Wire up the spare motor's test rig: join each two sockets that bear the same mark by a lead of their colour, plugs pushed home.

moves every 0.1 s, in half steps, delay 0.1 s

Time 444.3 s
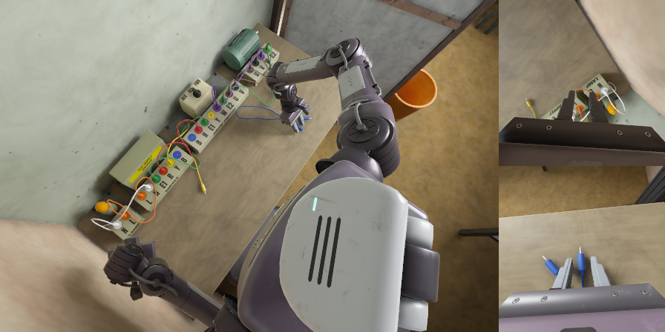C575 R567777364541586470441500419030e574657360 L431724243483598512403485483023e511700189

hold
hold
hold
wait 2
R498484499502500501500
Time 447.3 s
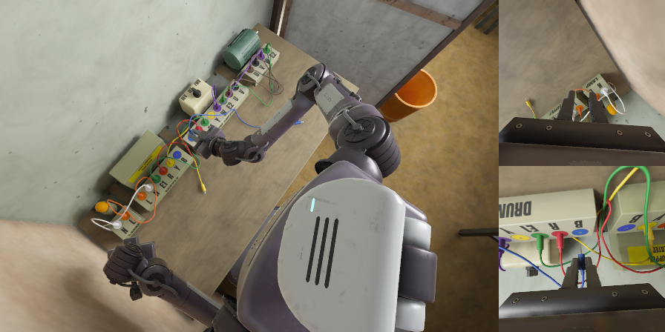C575 R458753347431552551441500420011e557674350 L431724243483598512403485483023e511700189

hold
hold
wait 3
R502502501
hold
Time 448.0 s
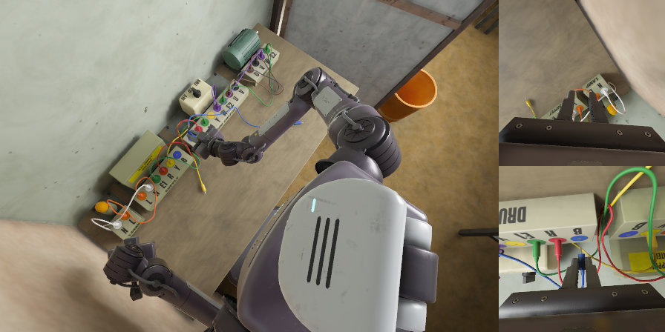C575 R458755347431552551441500419011e557674350 L431724243483598512403485483023e511700189

hold
R501502498
hold
R501502498
R502508497502500501500
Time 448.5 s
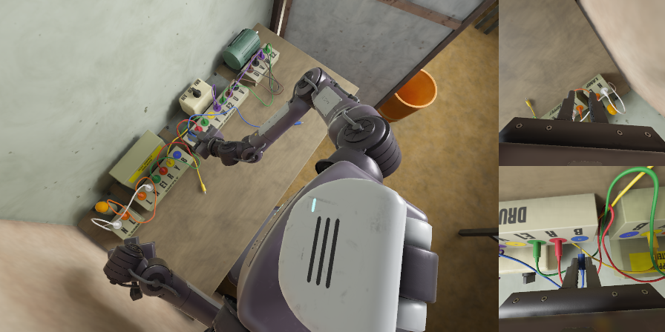C575 R458756347431551551441500419011e557674350 L431724243483598512403485483023e511700189

R504514498502500504500
R504516498
R501516498502500501500
R501516498
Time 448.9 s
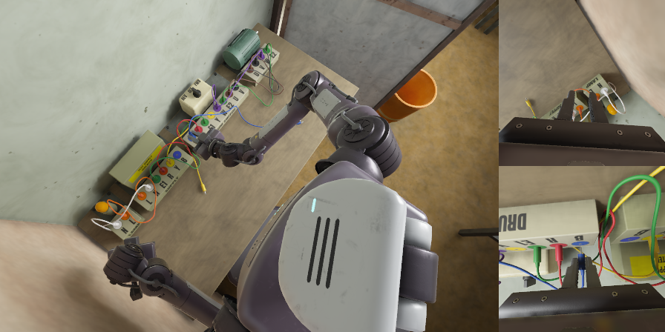C575 R458759347430550551441500419011e556676348 L431724243483598512403485483023e511700189

R501514498e491500498
R503514500
R502516497
R505520496
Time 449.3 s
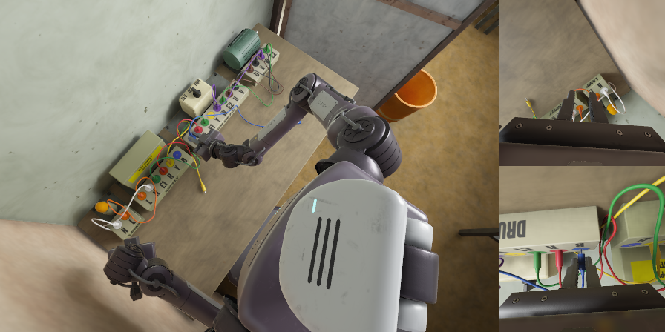C575 R458761347430549552441500419011e554677347 L431724243483598512403485483023e511700189

R505520496
R505524496
R505526496
R505522496
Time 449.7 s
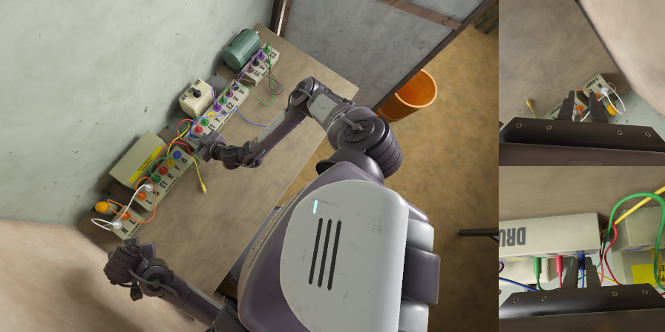C575 R458763347429547552441500420011e554679345 L431724243483598512403485483023e511700189

R505520496
R505514496
R502506497
R501502498
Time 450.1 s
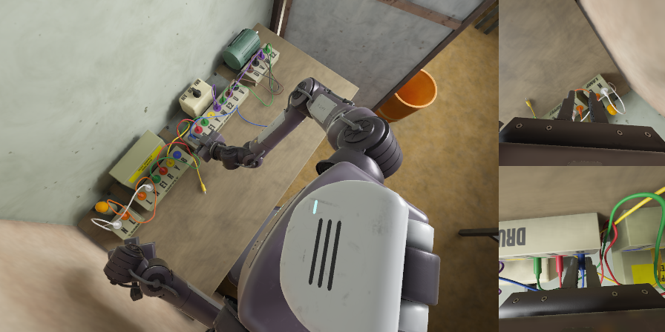C575 R458763347429548552441500419011e554678345 L431725243483598512403485483023e511700189

R501498498
hold
hold
hold
R501498498500500500513
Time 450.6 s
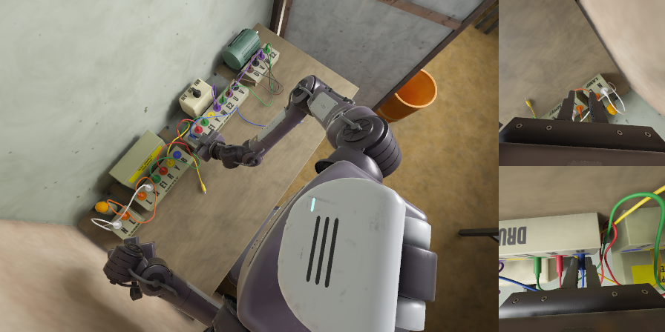C575 R458763347430550551441500419011e555678346 L431724243483598512403485483023e511700189

hold
hold
hold
hold
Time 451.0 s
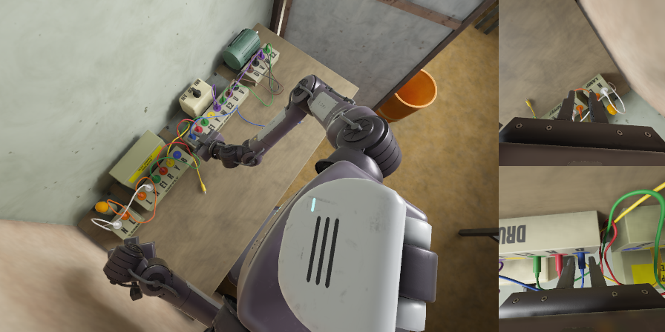C575 R458762347430550551441500419024e555677346 L431724243483598512403485483023e511700189

hold
R506498495
R517488485
R531474473494500498500
R543460460488502493500e532470527
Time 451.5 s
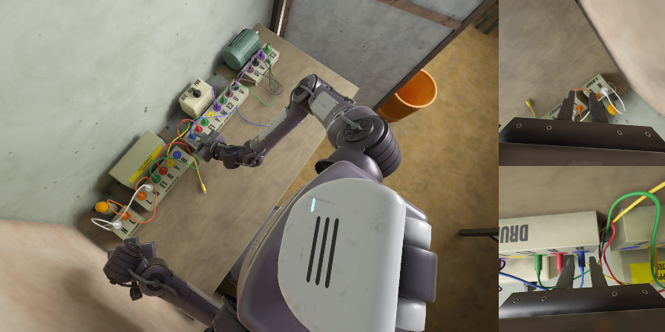C575 R460760345430551551441500419024e558676348 L431724243483598512403485483023e511700189

R543456447478498496500e543462533
R531462440463490502500
R519468439454484508500
R511472440452480511500
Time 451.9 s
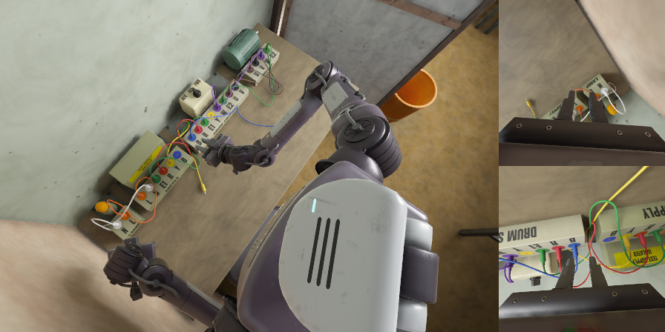C575 R468751333429561535445482418024e569667355 L431724243483598512403485483023e511700189

R505478444452480511500
R501480446450480512500
R496484449450482510500e516472512
R492488451449482504500
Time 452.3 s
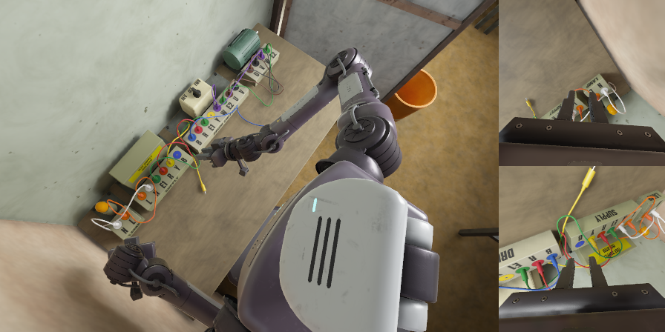C575 R469745321421561501459449424024e576661358 L431724243483598512403485483023e511700189

R480496457451486495500
R465510466455492480500
R457526480464496465500
R455536493476502452500
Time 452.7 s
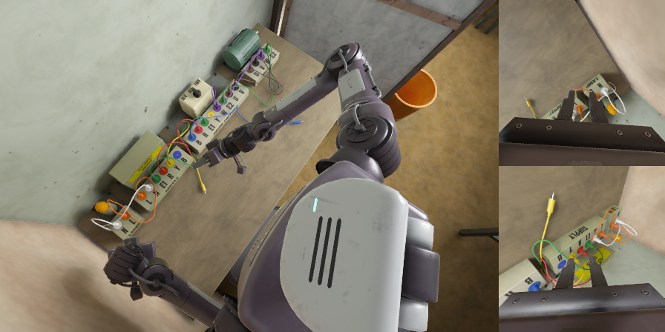C575 R463746313428563472459428444024e569661359 L431724243483598512403485483023e511700189

R463538499487506445503e397498497
R476536502494508442500e390494489
R497532500498508440506e395492483
R518524496501508440500
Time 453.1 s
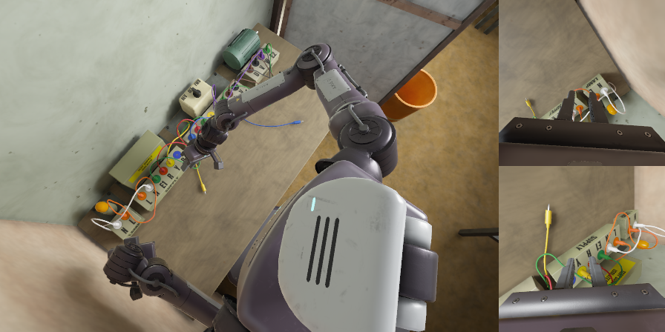C575 R456754313457585468430447453026e546660356 L431724243483598512403485483023e511700189

R537516491503508440500
R553510487503506440500e426506461
R548516484496506446500
R529528479485506453500
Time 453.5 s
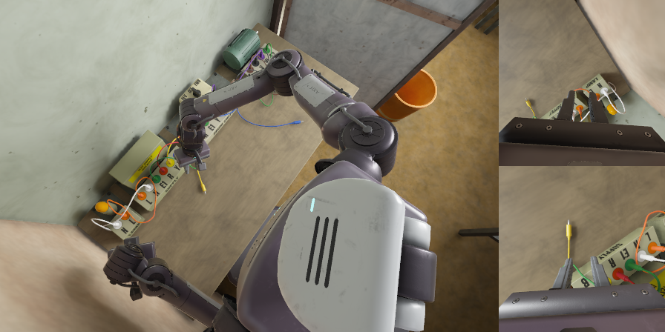C575 R464757311497595470411483457030e529661348 L431724243483598512403485483023e511700189

R512532481483506467500
R503526487486506479500
R502518494491504488500
hold
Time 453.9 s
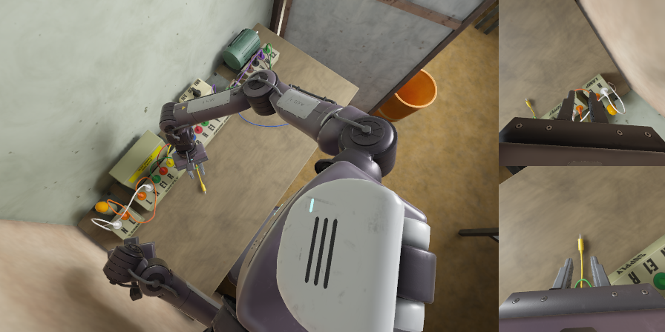C575 R465762308516590459407500463030e517664337 L430725243483598512403485483023e511700189

hold
R504502501500500500500
R502502501
hold
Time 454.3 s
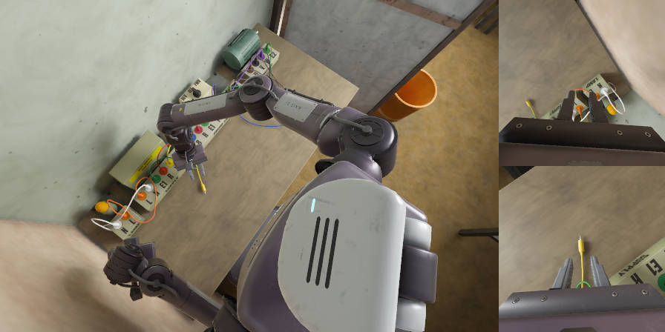C575 R466763308517589458407500463030e517664336 L431724243483598512403485483023e511700189

hold
R504508491
R509518482
R513530473e499510492
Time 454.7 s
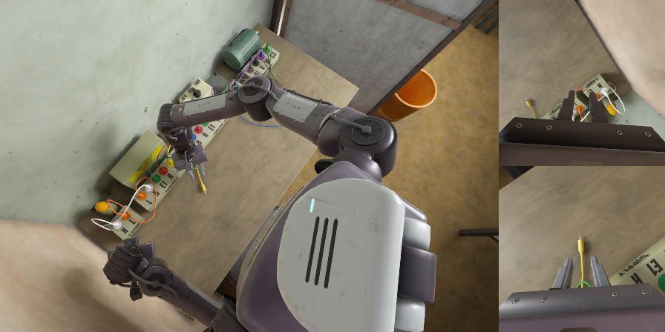C575 R466764307517589458407500463030e517665336 L431724243483598512403485483023e511700189

R513540467
R511546468
R511546476
R508536486
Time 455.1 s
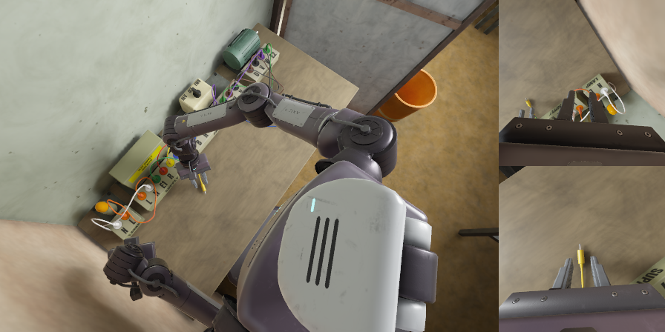C575 R469773300517589458407500463030e517669331 L431724243483598512403485483023e511700189

R504526495
R501514498
hold
hold
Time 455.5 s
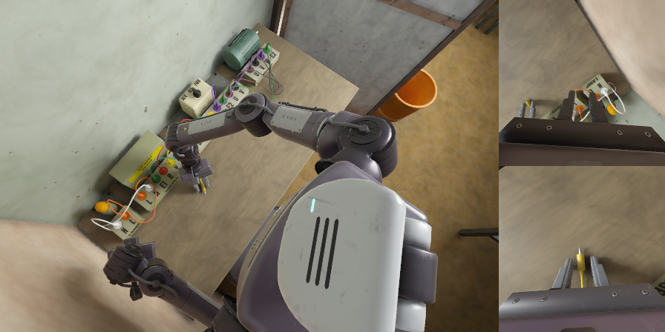C575 R469778299517589458407500463030e516670328 L431724243483598512403485483023e511700189

R503502500500500500470
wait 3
R500500500
hold
hold
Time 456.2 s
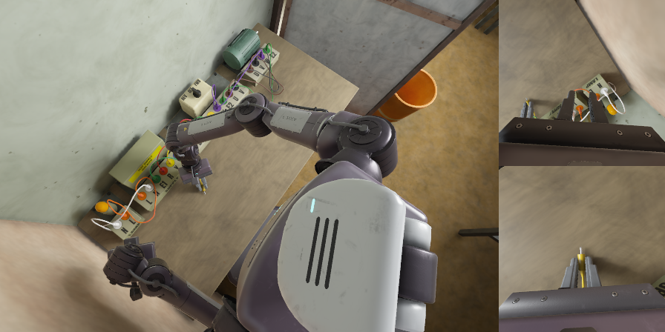C575 R469777299517589458407500463012e515670328 L431724243483598512403485483023e511700189

hold
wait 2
R503484500502500501500
R504466501502500504500
R507450508506496512500
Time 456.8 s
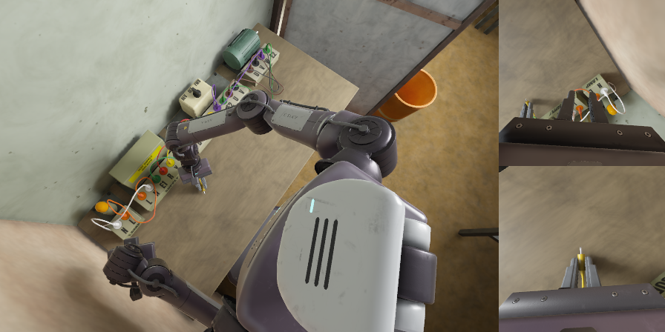C575 R469774299516590459407500463012e518669332 L430724243483598512403485483023e511700189

R509440512510490523500e569486575
R509448512512482537500
R512462507512476547500
R515472507515474549500
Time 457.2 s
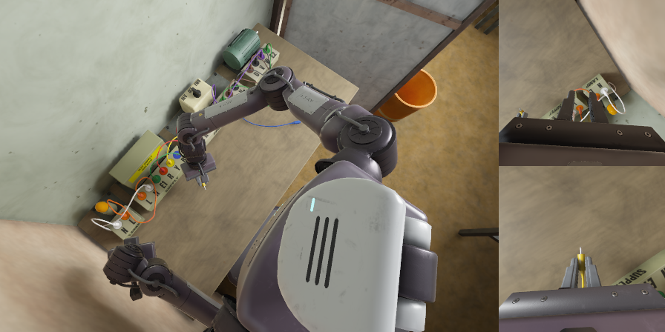C575 R471762302496595468415480451012e536666349 L431724243483598512403485483023e511700189

R519476512520474550500
R525476527526478548500
R530470543530484543500e598468537
R538462562534492538500e599456532
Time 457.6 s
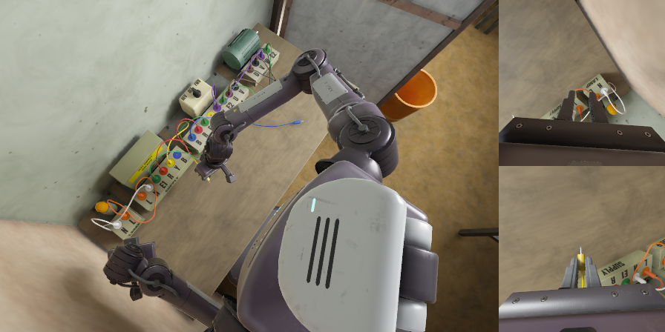C575 R476756309466593484435465432012e557661358 L431724243483598512403485483023e511700189

R542456577536498532500
R543456588537504528500
R543458596536508525500
R535466600539510525500
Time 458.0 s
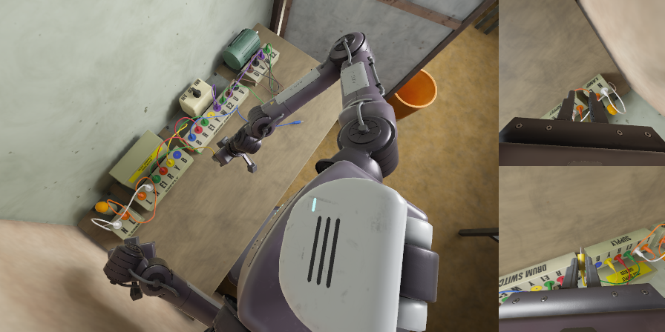C575 R485746328447584509441471424012e579651361 L431724243483598512403485483023e511700189

R525476599543510523500
R503494598545508520500e508506496
R483510598547508518500e471528498
R465516602545504520500
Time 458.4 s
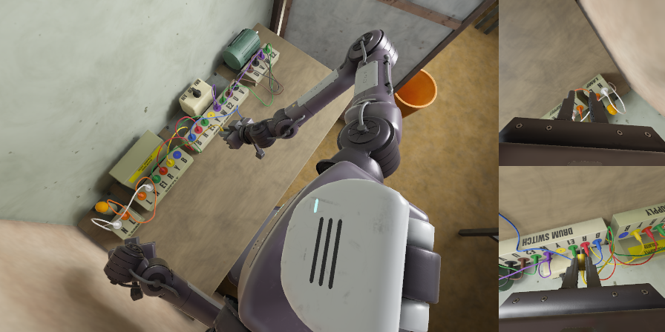C575 R487744350437567539439488421012e583652360 L431724243483598512403485483023e511700189

R459522600541500522500
R457532583531498519500
R458542561520498513500
R468542536510498507500
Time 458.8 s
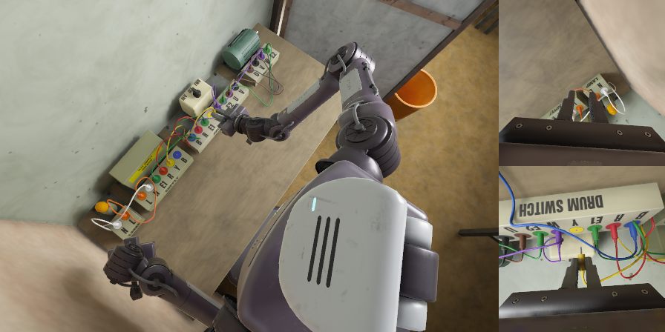C575 R478751370429547552441500420012e573662357 L431724243483598512403485483023e511700189

R481536515e469522491
R490520503502500501500
R496506499
hold
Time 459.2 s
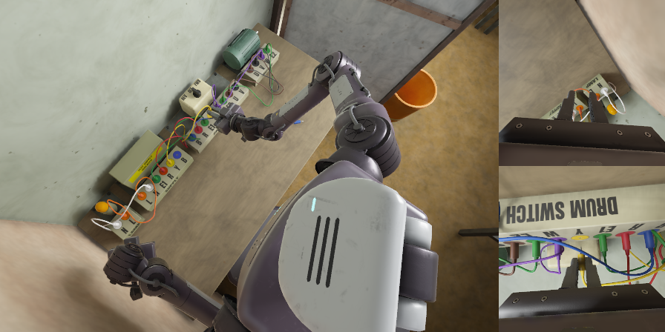C575 R475756372428545553441500419012e569665356 L431724243483598512403485483023e511700189

hold
hold
hold
R503508500
R503516500503500500500
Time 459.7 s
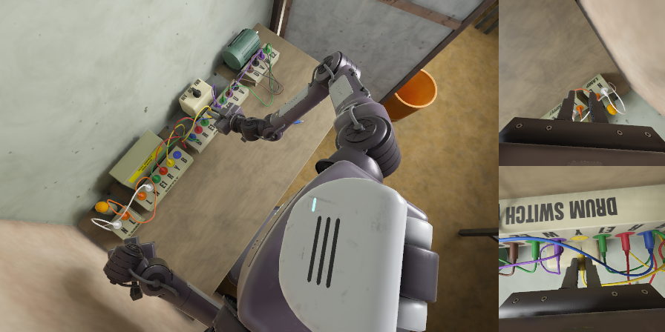C575 R475756372428545553441500419012e569666356 L431724243483598512403485483023e511700189

R501516498
R502514497
R502514497
R501514498
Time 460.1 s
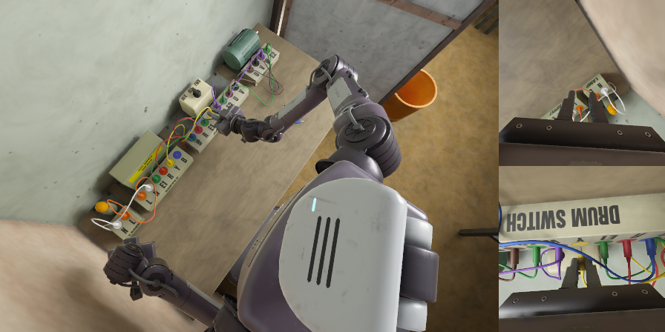C575 R475759372428545553441501419012e567668354 L431724243483598512403485483023e511700189

R501514498
R501516498
R504522498
R504524498
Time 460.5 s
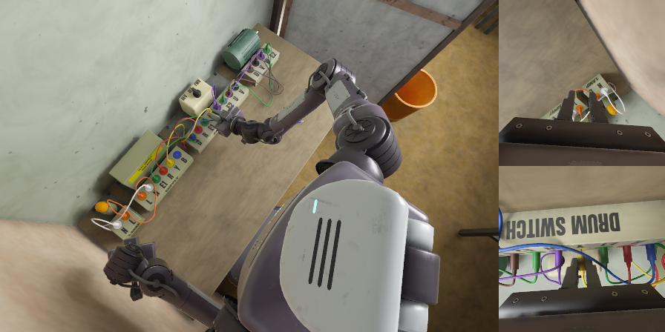C575 R475761372428544554441501419012e566670353 L431724243483598512403485483023e511700189

R504526498
R505530496
hold
hold
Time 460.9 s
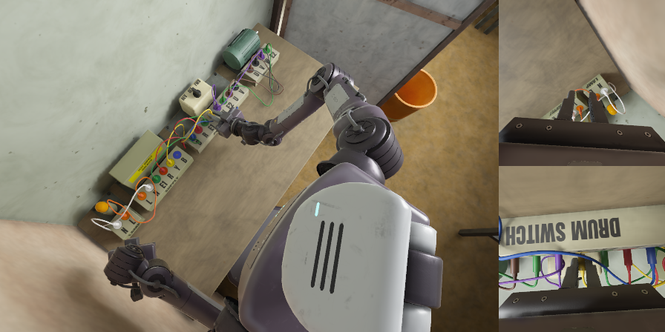C575 R475763372427542554441501420012e566672352 L431724243483598512403485483023e511700189

R504512498
R503504500
R503500500
R501498498
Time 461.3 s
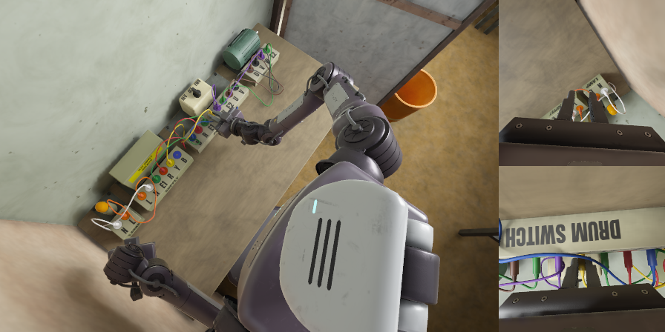C575 R475763372428544553441501419012e566671353 L431725243483598512403485483023e511700189

hold
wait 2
R503498500500500500512
hold
hold
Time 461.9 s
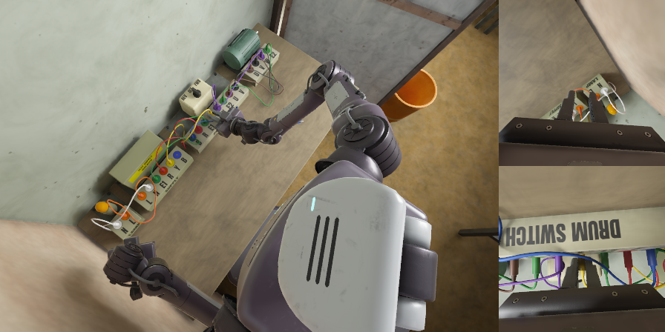C575 R475763372428545553441501419012e567670353 L431724243483598512403485483023e511700189

hold
hold
R500502497
R501500496
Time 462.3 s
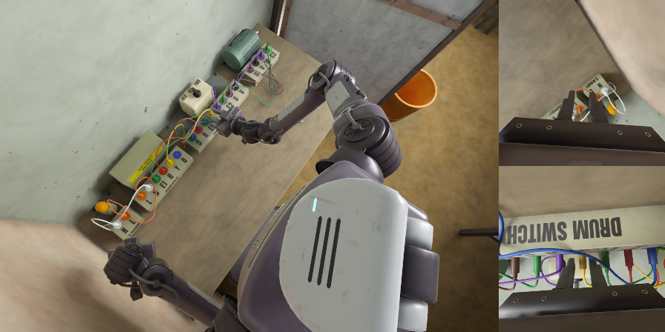C575 R475762372428545553441501419024e567670353 L431724243483598512403485483023e511700189

R513492490e504488508
R528482483500500497500
R547468475500500490500
R566460470499496482500
